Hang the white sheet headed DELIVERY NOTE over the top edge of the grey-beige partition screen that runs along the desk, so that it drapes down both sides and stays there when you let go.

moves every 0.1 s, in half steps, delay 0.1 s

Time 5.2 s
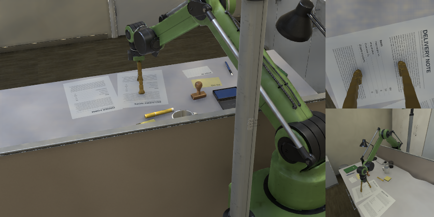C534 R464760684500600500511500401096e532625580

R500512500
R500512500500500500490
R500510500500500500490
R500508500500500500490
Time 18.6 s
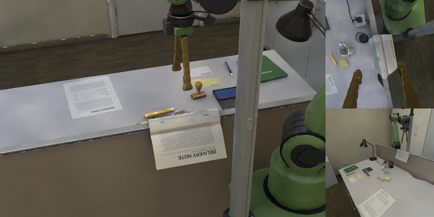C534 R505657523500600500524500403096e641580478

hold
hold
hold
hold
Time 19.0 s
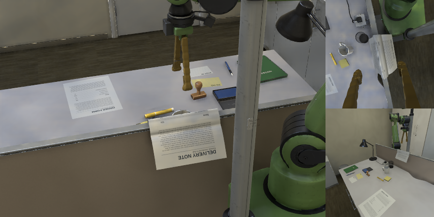C534 R505658523500600500524500403096e641580478

hold
hold
hold
hold
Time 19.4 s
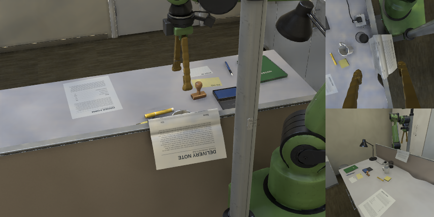C534 R505658523500600500524500403096e641580478

done
